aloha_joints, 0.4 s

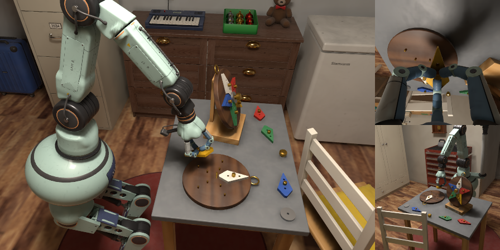R joints 18 1 128 12 26 -85, 378 -119 101, 26 -5 -96, 53 84 10, 9, tips 0 -11 132, 11 6 132, -11 6 132. Torso joints 162. Base. Camera 281 -845 828, 6 77 -64, 100 -8 0
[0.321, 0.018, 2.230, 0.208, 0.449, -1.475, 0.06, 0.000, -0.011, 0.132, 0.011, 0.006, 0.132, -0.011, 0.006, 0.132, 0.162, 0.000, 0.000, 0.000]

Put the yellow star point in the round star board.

[0.463, 0.225, 1.964, 0.144, 0.741, -2.042, 0.00, 0.000, -0.007, 0.129, 0.001, 0.003, 0.126, -0.001, 0.003, 0.126, 0.162, 0.000, 0.000, 0.000]
